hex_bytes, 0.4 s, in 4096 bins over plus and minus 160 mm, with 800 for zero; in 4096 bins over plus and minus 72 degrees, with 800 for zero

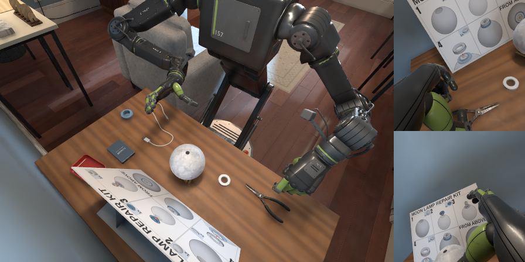R -40 482 441, 41 24 -88, -78 -40 -48, 96, tips 15 -36 107, 21 130 107, 4 130 108, -13 131 105, -30 123 86. L 265 552 241, -19 97 17, 65 0 76, 22, tips 16 -21 106, 17 -72 107, 6 -44 74, -10 -40 66, -22 -39 59. Base. Camera 699, 4 80 60, 100 -5 0

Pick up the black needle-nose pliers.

81B7E58188007FE7FC0008008008008008008008008008008008008008008008007DB8157FE803802801C598008008008008008008008008008008008008008008007F480D801
